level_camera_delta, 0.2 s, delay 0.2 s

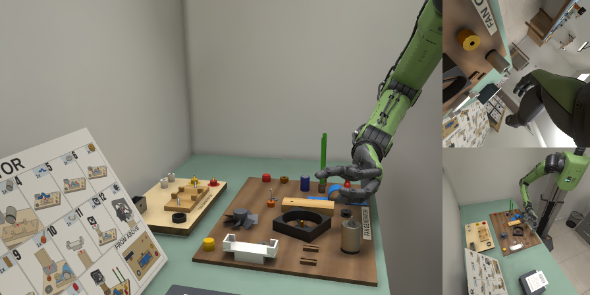R 207 289 752, -91 -3 -42, 40 24 -88, 54, tips 15 12 125, 23 81 125, 7 81 125, -10 40 67. Base. Camera 428, -1 27 96, 100 3 0

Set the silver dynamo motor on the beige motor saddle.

R546510490476523504501t500500500i500500500m500500500r500500500 B500500500
